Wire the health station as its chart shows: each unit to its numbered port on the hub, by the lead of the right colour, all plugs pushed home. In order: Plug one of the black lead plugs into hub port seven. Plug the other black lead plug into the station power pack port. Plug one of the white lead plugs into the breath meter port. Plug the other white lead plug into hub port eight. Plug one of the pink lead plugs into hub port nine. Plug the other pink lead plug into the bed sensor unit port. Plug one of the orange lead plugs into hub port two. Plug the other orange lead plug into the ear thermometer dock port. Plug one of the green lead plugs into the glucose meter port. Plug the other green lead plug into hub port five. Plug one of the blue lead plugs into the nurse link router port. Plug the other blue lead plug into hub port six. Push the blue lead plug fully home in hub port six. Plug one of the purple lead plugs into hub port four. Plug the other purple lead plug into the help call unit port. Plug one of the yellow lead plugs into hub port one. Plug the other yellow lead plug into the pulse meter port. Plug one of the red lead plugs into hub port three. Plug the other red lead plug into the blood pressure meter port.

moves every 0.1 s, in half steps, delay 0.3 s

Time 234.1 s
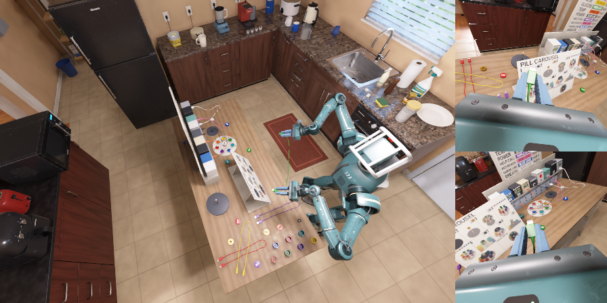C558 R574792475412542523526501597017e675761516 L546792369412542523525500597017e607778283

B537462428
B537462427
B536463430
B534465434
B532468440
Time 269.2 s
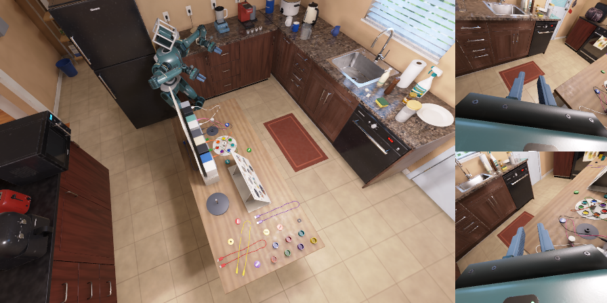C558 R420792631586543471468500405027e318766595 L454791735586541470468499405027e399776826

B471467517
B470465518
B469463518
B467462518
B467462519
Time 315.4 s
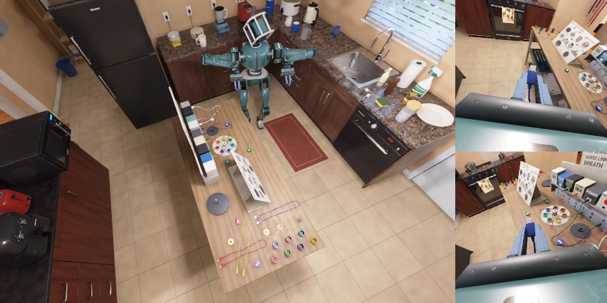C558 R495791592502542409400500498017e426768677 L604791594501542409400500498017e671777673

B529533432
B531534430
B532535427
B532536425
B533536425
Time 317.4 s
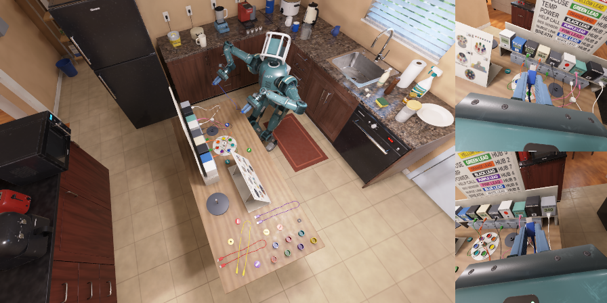C558 R443791617423542452447500585017e479768718 L501791524423542452447500585017e604777507

B509511477
B506508484
B504505490
hold
hold
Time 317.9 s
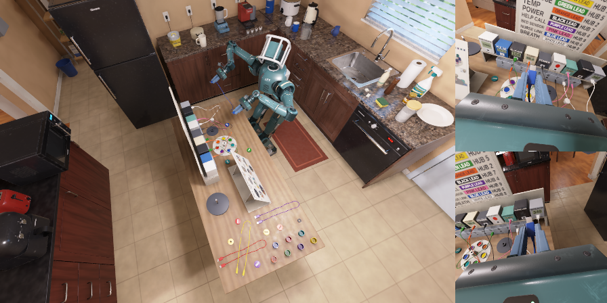C558 R439791622418542461457500590017e487768719 L487791523418542461457500590017e589777497

hold
hold
hold
hold
hold
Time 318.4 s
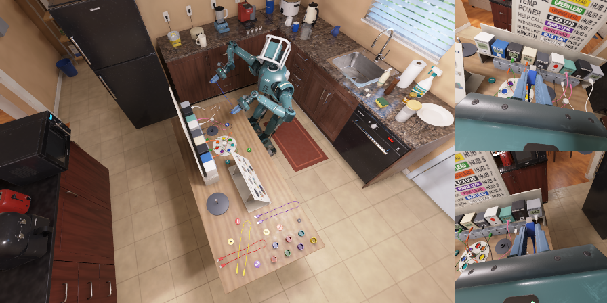C558 R439791623418542462458500591017e487768719 L485791523418542462458500591017e588777496

hold
hold
R494494494501502497500 L490504511501500497500
R487486487501504495500 L475512524503500493500
R477476477504508491500 L454522547504502488500
R467466469506512487500 L436530564507504484500
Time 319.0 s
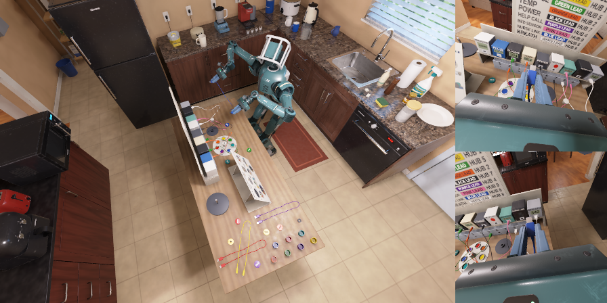C558 R439791623418542462458500591017e487767718 L485791523418542462458500591017e586777496

R463460462507514484500 L426536575509502480500e390474543
R463456459507514484500 L424538579509502480500e393478551
R464458461505514485500 L426538575507504481500e402492555
R466460462503512486500 L427542568508504483500e412502556
R468464466503510486500 L429550552507504484500
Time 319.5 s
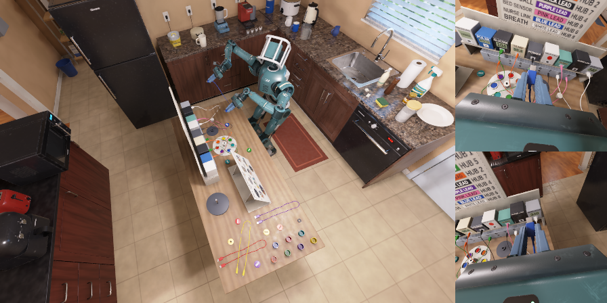C558 R431783614420554472467500595017e483757702 L469799539424556466459500591017e560771505

R473470472503510489500 L432558534506504487500
R480474475502508492500 L436568518505502490500
R483478480503506493500 L442576500504502491500
R487484487501506495500 L445582482503502493500
R491488489500504496500 L447590467502500496500e479544515
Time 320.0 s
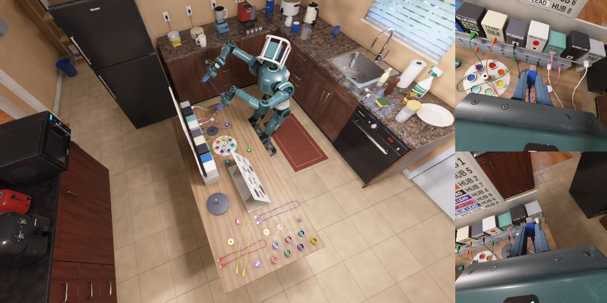C558 R423773605426565483478500597017e481751685 L449813554433569472462500592017e540776519

R492492491501502497500e504492484 L451594457
R494494494 L452596452502500499500
R496492493499502498500 L453598449501502497500
R494494494501502497500 L453596449
R494494494501502497500 L455594453500500500500
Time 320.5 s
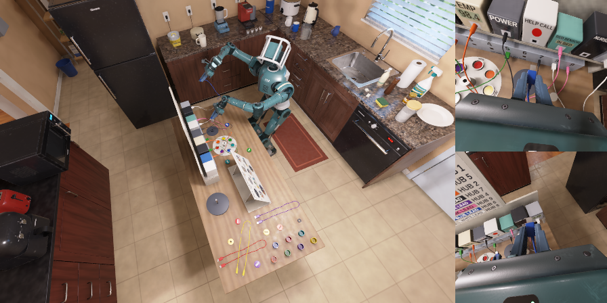C558 R420769602428568487482500598017e482749678 L435837547437573474462500593017e533789524

R495494496 L458586458
R497496499500502500500 L471558471500500500500
L483532484
L492512491
hold
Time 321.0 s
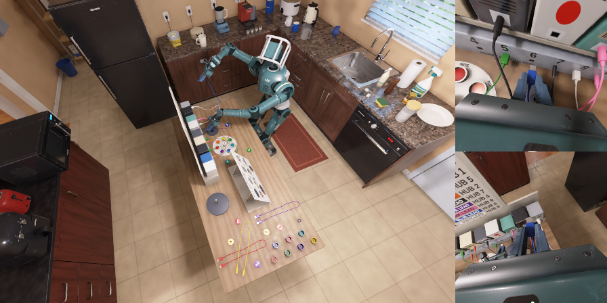C558 R418768600429570488483500599017e482749675 L422862536439575475462500593017e527804534

hold
hold
hold
L497508499
L494516501
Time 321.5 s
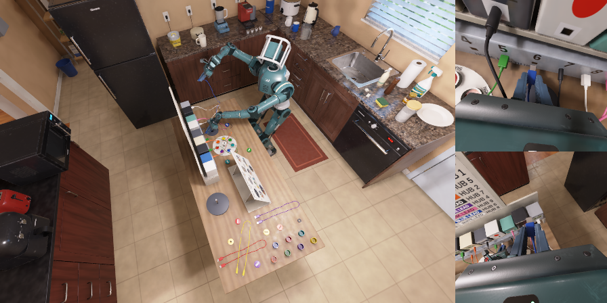C558 R418768600429569488484500599017e482749675 L421865534439575475463500593017e527806536

L492520502
L492518502
L491512501
L489502497
L488498496
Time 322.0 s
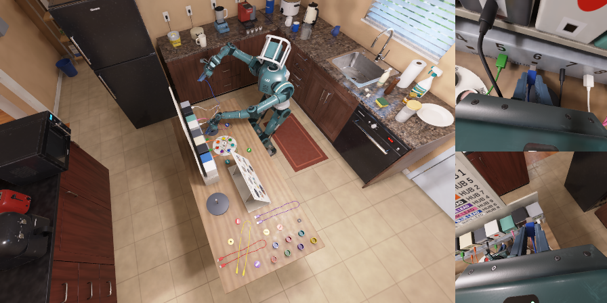C558 R418768600429569488484500599017e482749675 L420868535439575475463500593017e525808539

L485500495
L485500495
L487498494
R499502498 L486498492498500501500
L489498493
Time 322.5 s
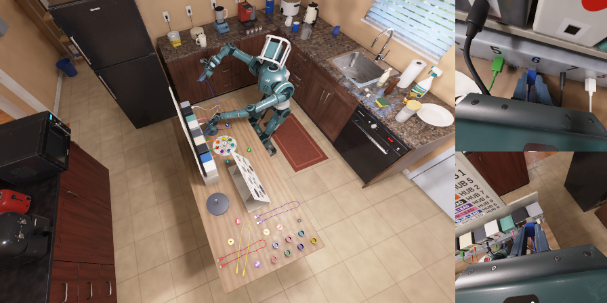C558 R418767600429569488484500599017e482749675 L416869534439575476463500593017e523810547

L491500494
hold
L498500497
hold
hold
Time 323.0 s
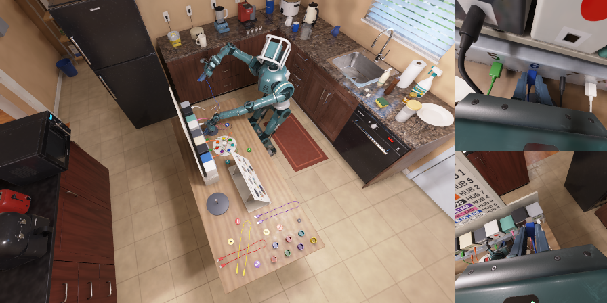C558 R418768600429569488484500599017e482749675 L414869533439575476463500593017e520811557

hold
hold
hold
hold
L498502497
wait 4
L499502498e497508511
Le497510511
hold
hold
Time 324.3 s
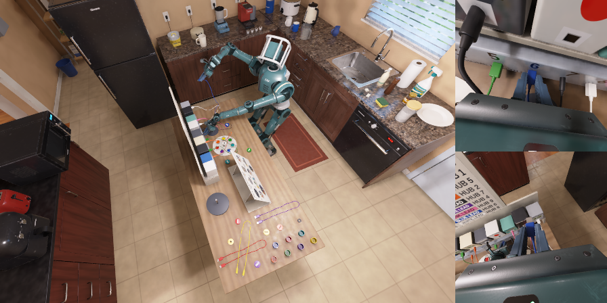C558 R419768600429569488484500599017e482749675 L414869533439575475463500593017e520811557

L499504498
hold
hold
hold
L499502498
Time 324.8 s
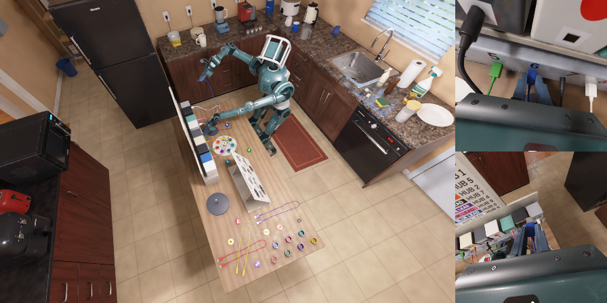C558 R419767600429569488484500599017e482749675 L414869533439575475462500593017e521812557

Le492488510
hold
hold
hold
hold
Le497494507
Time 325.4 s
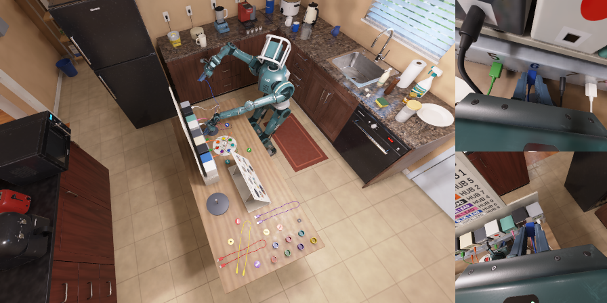C558 R419767600429569488484500599017e482748675 L414869533439575475463500593017e520810559

hold
hold
hold
L500500500e517536462
L509502504e535566434
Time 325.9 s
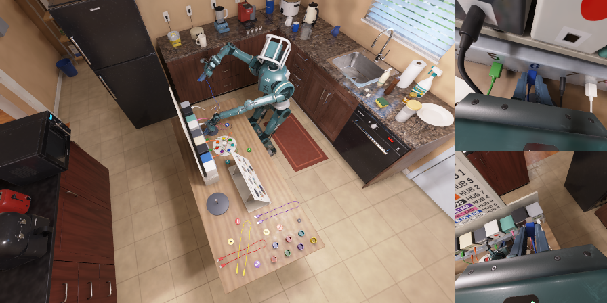C558 R418768600429569488484500599017e482748675 L414869533438575475463500593017e519809560

L519502507e534562444
L522502510502500499514e525542468
L516502507501500497510
R500500500
hold
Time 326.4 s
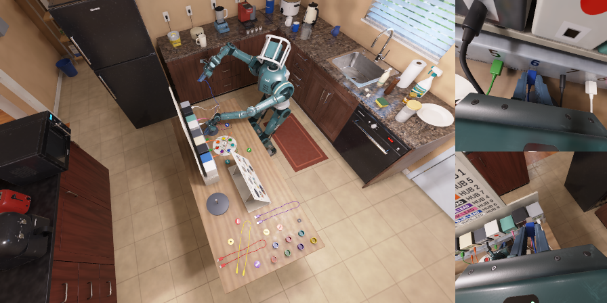C558 R418768600429569488484500599017e482748675 L417869534438574475462500593022e526821549

L501496502
L507486503
L515476505
R499500498 L518454515499500503500
R498498497 L517430525498500508500
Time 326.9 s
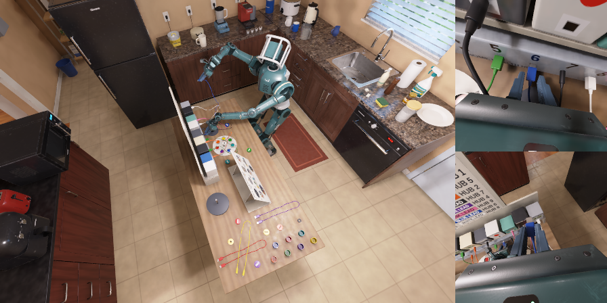C558 R418768600429569488484500599017e482748675 L418868535439575475463500593027e527822547

R495498496501498502500 L509408534497500514500
R494496494499496503500 L498390543493500519500
R494496494498498504500 L490382546491500520500
R494496494499498503500 L490378548492500521500e484468500
R493496492500496504500 L495384545492500521500
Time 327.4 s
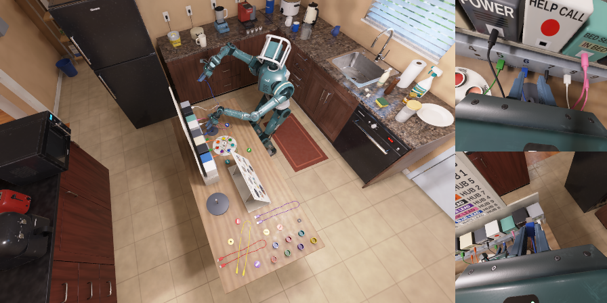C558 R417767599428569487482500598017e482748675 L421847542432567472462500593027e531825541

R492496491499496505500 L497384542492500521500
R491496494499498505500 L506394529493500519500
R490494492499498505500 L518408515493500516500
R490494487499496505500 L535424495494500513500
R490492487499494505500 L549438480495500510500
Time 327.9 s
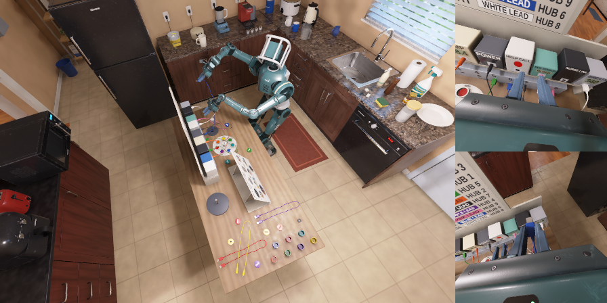C558 R415766597426566485480500598017e481749674 L421815553420550468462500593027e527817542

R488492488500494507500 L563456462497498507500e532506445
R484492486498496508500 L576468444
R485492483498496508500 L587482431501498502500
R485490483498494508500 L595488421
R485490483496494509500 L597490420
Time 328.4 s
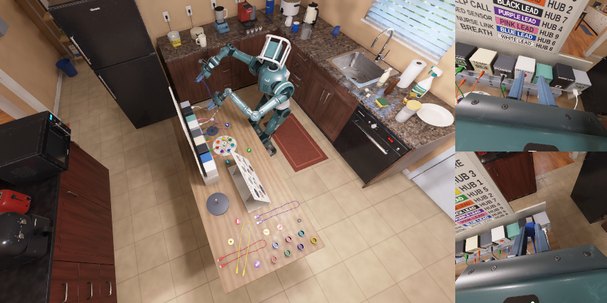C558 R412764594423561481476500597017e481750672 L436799546416542465462500592027e534817530

R485490483496494509500 L598490419499498498500e581508430
R485490483498494508500 L595492421
R484490486498494508500 L597492420501498497500
R484490486496494509500 L597490420502498499500
R484492486496494509500 L597490420502498499500
